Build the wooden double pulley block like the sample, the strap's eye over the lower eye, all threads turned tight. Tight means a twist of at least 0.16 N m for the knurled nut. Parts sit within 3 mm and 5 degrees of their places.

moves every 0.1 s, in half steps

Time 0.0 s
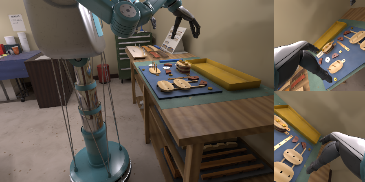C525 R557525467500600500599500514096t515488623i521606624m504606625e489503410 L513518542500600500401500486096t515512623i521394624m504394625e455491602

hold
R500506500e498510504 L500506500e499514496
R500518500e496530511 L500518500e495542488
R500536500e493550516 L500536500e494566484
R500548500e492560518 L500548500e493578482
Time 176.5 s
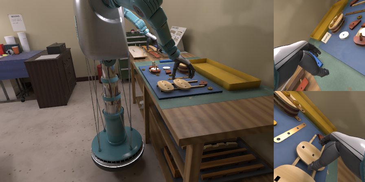C525 R561583478500600500599500517086t515496624i521597625m504597625e509489424 L530566613500600500402500518064t515493625i521414626m504414625e463485667

hold
hold
R500516500
R498534501
R498542501
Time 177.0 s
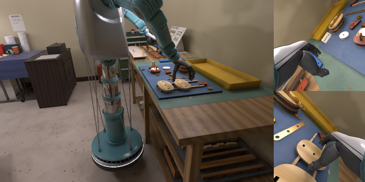C525 R561587477500600500599500517086t515496624i521597625m504597625e509491425 L530566613500600500402500518064t515493625i521414626m504414625e463485667

R500538500
R500522500
hold
hold
Rt500504500i500496500m500497500
Rt500509500i500490500m500491500
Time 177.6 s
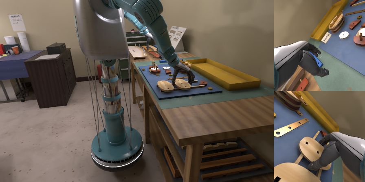C525 R561592477500600500599500517084t515497624i521596625m504597625e510495426 L530566613500600500402500518064t515493625i521414626m504414625e463485667

Rt500507500i500497500m500496500
Rt500507501i500496501m500497501
Rt500514501i500491501m500497500
Rt501521500i499484500m500493500
R500496500
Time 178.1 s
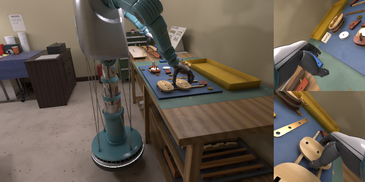C525 R561592477500600500599500517073t515503625i521591626m504592625e510495426 L530566613500600500402500518064t515493625i521414626m504414625e463485667

R501474502t501522499i499485500m500492499
R500446503i500485500
R495424515
R486418533
R474434562
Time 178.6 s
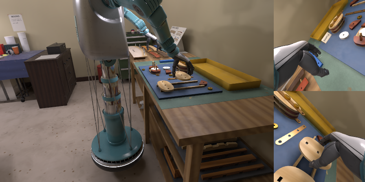C525 R559578481500600500599500517072t515503625i521590625m504591625e508487423 L530566613500600500402500518064t515493625i521414626m504414625e463485667

R466458587
R459482603
R456494609501502502500e539574548
R453500611e542582561
R454500613e538588575
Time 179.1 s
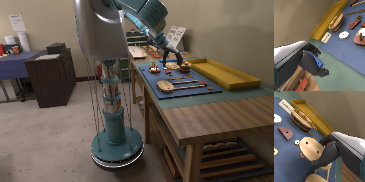C525 R550572504500600500599500516072t515503625i521590625m504591625e516502433 L530566613500600500402500518064t515493625i521414626m504414625e463485667

R453500611e533588588
R453500611
R455500610
R455500607500502500500
R457502603e508558614
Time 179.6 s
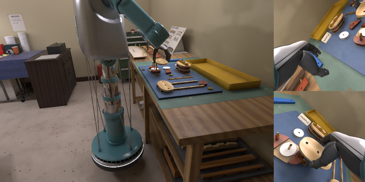C525 R536572536500600500599500515072t515503625i521590625m504591625e522524460 L530566613500600500402500518064t515493625i521414626m504414625e463485667

R460504598e503544608
R470506578e498532586
R477510556e492522562
R486508530
hold
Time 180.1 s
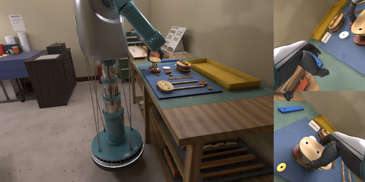C525 R528574555500600500599500515072t515503625i521590625m504591625e521532480 L530566613500600500402500518064t515493625i521414626m504414625e463485667

hold
hold
hold
R500508500
R502516499
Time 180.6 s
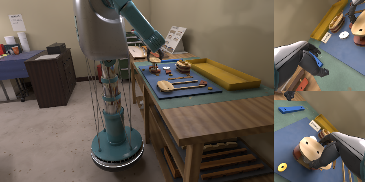C525 R528575555500600500599500515072t515503625i521590625m504591625e521532480 L530566613500600500402500518064t515493625i521414626m504414625e463485667

R502520499
R500520500
R500522500
R500524500
R500532500
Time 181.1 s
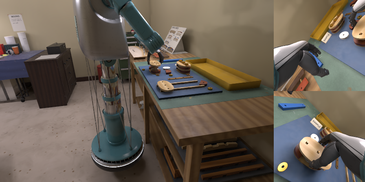C525 R529581555500600500599500515072t515503625i521590625m504591625e519533479 L530566613500600500402500518064t515493625i521414626m504414625e463485667

R500542500
R500538500e493504501
R500528500e498502501
R500514500
hold
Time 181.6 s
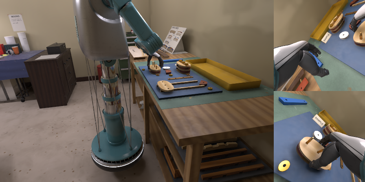C525 R529589555500600500599500515072t515503625i521590625m504591625e518535479 L530566613500600500402500518064t515493625i521414626m504414625e463485667

hold
hold
R500500500t501511500i500493500m500497500
Rt501500500i500499500m500499500
Rt500499500i500501500m500501500
Rt500499500i500502500m500502500
Rt499499500i500502500m500503500
Rt500498500i500503500m500503500
Rt500497500i500503500m500503500
Ri500503500m500503500
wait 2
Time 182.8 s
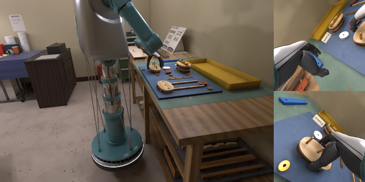C525 R528589555500600500599500515084t515497624i521596625m504596625e518535479 L530566613500600500402500518064t515493625i521414626m504414625e463485667

R500486500
R500464500
R506442498499486498500
R513428491499460498500
R522434486500438500500e550432436
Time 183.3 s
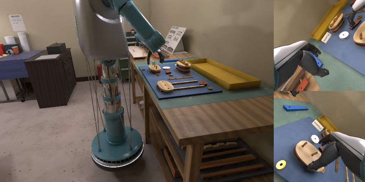C525 R530578554500600500596500528084t515497624i521596625m504597625e522530475 L530566613500600499402500518064t515493625i521414626m504414625e463485667

R527456482500422500500e547418420
R528478481500412500500e538416418
R528494481500410503500e528416426
R530504480500412503500
R534514479500414503500
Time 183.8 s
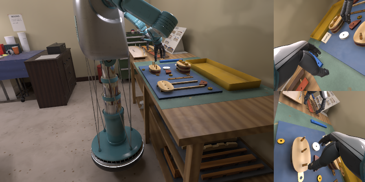C525 R536572550500600499556501583084t515497624i521596625m504597625e532509456 L530566613500600500402500518064t515493625i521414626m504414625e463485667

R536524477501422502500
R539534477503438500500
R539546477501452502500e532454525
R536548480500468500500e526472530
R531544484502484499500e511496522
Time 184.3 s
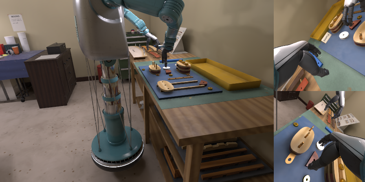C525 R547581543500600500499500600084t515497624i521596625m504597625e539496459 L530566613500600500402500518064t515493625i521414626m504414625e463485667

R515532490500494500500
R505514496
hold
hold
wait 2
R499500498
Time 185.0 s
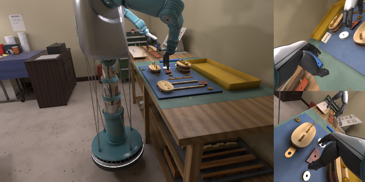C525 R549586542500600500496500600084t515497624i521596625m504597625e539497460 L530566613500600500402500518064t515493625i521414626m504414625e463485667

hold
R499502498
hold
hold
hold
R498516501
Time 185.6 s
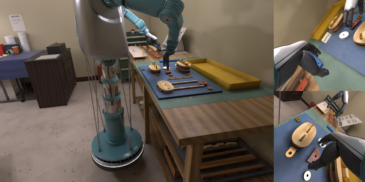C525 R549586542500600500496500600084t515497624i521596625m504597625e539497460 L530566613500600500402500518064t515493625i521414626m504414625e463485667

R498534501
R497540500
R500536500
R500522500
hold
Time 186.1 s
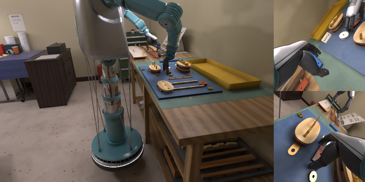C525 R548594542500600500496500600084t515497624i521596625m504597625e538502463 L530566613500600500402500518064t515493625i521414626m504414625e463485667

hold
R500500500
Rt500503500i500497500m500497500
Rt500509500i500492500m500491500
Rt500512500i500488500m500488500
Rt500512500i500488500m500488500
Rt500511500i500488500m500488500
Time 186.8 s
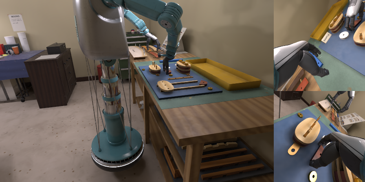C525 R548594542500600500496500600064t516506624i521584625m504588625e538502463 L530566613500600500402500518064t515493625i521414626m504414625e463485667

Rt499502500i500501500m501500500
Rt499506500i500502500m501499499
Rt499510500i500501500m501498499
R500496500t500510500m500496500
R500474500t500510500i500495500m500492500
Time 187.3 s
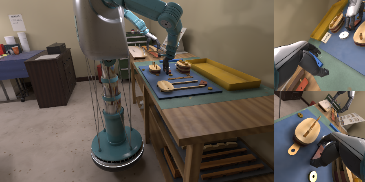C525 R548594542500600500496500600061t515509625i521582626m504590625e538502463 L530566613500600500402500518064t515493625i521414626m504414625e463485667

R500448500500502500500m500490500
R496426501500508500500m500489499
R489418502500518500500i500498500
R480434504498536501500t500510500e479498457
R473454505498550501500e465536459
